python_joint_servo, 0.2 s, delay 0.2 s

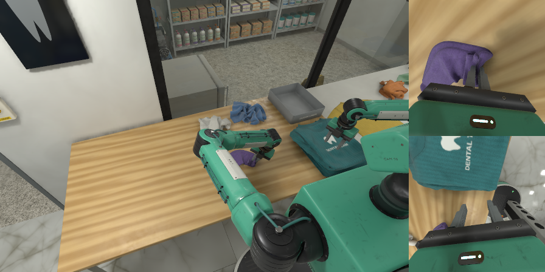R joints 108 71 -115 131 -90 80 -51, 420 -321 200, -1 0 -100, -94 -35 1, 49. L joints 82 8 -112 88 71 -76 42, 559 -16 22, 16 17 -97, -68 -69 -23, 8. Torso joints 674. Base. Camera -24 441 990, 64 -19 -74, -30 -95 -2
right.servo_j([1.892, 1.238, -2.010, 2.291, -1.575, 1.403, -0.899])
right.gripper.move(0.049)
left.servo_j([1.432, 0.139, -1.948, 1.544, 1.241, -1.326, 0.740])
left.gripper.move(0.008)
torso.move(0.674)
base.move(0.000, 0.000, 0.000)

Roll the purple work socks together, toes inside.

left.servo_j([1.415, 0.197, -1.889, 1.537, 1.322, -1.282, 0.663])
left.gripper.move(0.007)
